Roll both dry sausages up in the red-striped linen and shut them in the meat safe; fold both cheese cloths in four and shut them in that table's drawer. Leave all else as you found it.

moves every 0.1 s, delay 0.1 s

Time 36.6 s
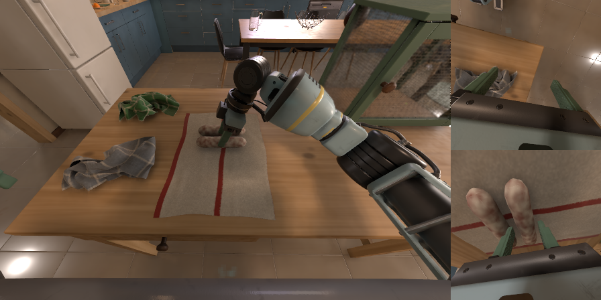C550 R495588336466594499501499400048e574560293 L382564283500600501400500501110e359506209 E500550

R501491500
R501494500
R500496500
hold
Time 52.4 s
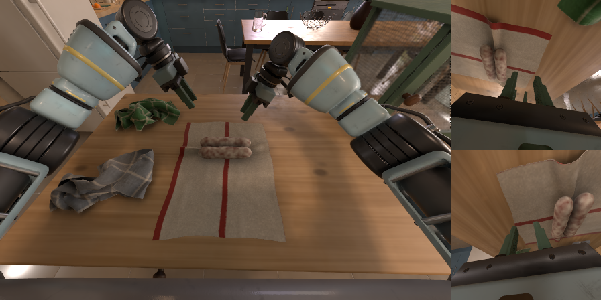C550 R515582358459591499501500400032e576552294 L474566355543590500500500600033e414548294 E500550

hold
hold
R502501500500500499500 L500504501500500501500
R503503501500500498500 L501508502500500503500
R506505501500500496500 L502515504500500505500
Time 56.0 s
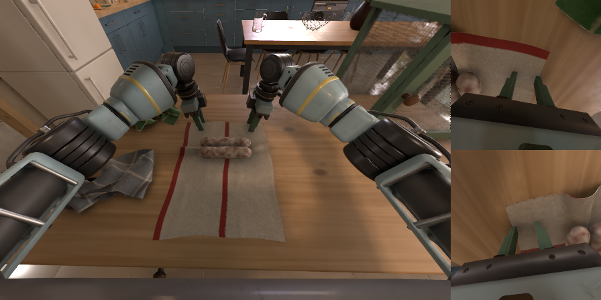C550 R523597359479598500500500400035e574554295 L477595362521598500500500600036e428554296 E500550

R500503498500500500490 L500503498500500500490
R500503497 L500502497
R500503497499500500495 L500502497499500500495
R500503497 L500502497
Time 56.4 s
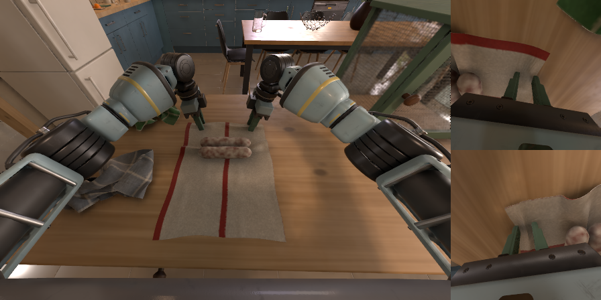C550 R523597359479598500500500400025e575555294 L477595361521598501500499600026e427555295 E500550

R500503497500500500495 L500502497499500500494
R500503497 L500502497
R500503497500500500495 L500502497499500500495e495499498
R500503497 L499502497
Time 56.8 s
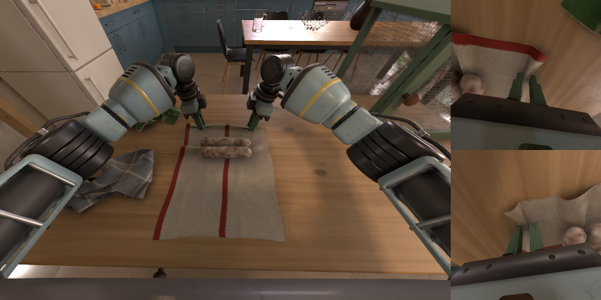C550 R523597358479598500500500400015e577555294 L477595360521598500500500600016e426555295 E500550

R500503497499500500497 L499502497500500500497
R500503497 L500503497
R500503497500500500495 L500502497
R501503497 L500502497499500500500
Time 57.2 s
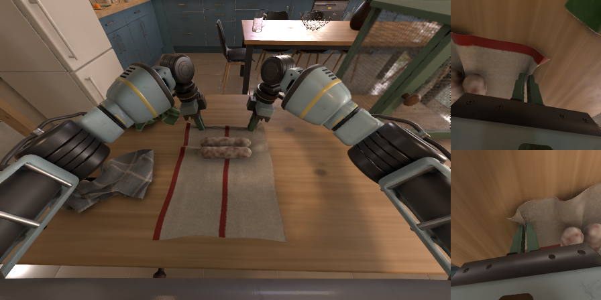C550 R523597356479598500500500400006e577556294 L477595359521598501500499600008e424555295 E500550

R501504498 L499503497
hold
R501503499499500499500
hold
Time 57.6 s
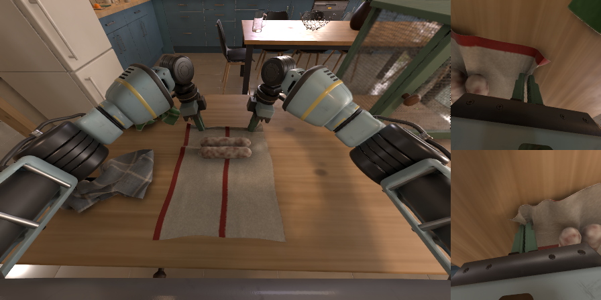C550 R523597356478598501500501400002e579557293 L477595358521598500500500600008e423556295 E500550

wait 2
R500503500
hold
R500502500 L500501499
R500500499 L500499498
R501496497501500500500 L499495497500500500500
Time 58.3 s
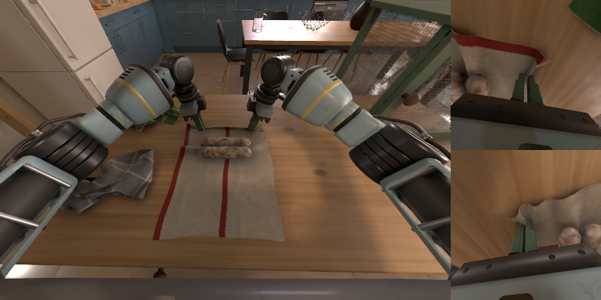C550 R523597355479598500500500400002e578556293 L477595357521598500500500600008e423556295 E500550

R501491495 L499491495501500500500
R500486494501501500500 L500486493502500500500
R500483493502501499500e509492499 L500483491502500500500
R501483491503500500500e512492499 L500482490503500500500
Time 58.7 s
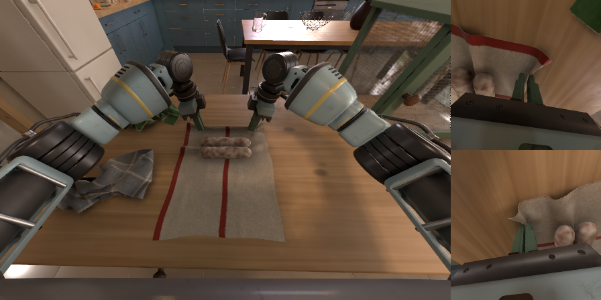C550 R523593354479598502500502400002e580556293 L477592355521598502500498600008e420556294 E500550

R500483490503500500500 L500483489503500500500
R501485489504500500500 L500485488504500500500
R500487487506500500500 L500487486506500500500
R500490485508500500500 L500489484507500500500
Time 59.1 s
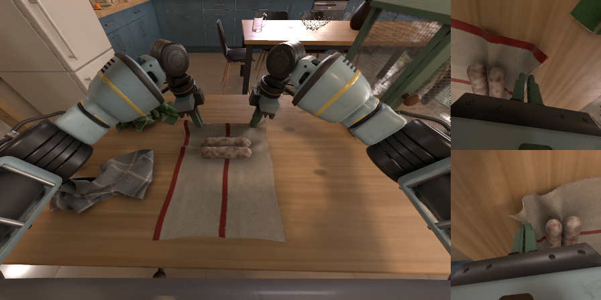C550 R523586349479598507500507400002e586553292 L477584350521598507500493600008e415555293 E500550

R500491484508500500500 L500490483508500500500
R500492484508500500500 L500492484508500500500
R500493486507500500500 L500494487507500500500
R500495490506500500500 L500495490506501500500
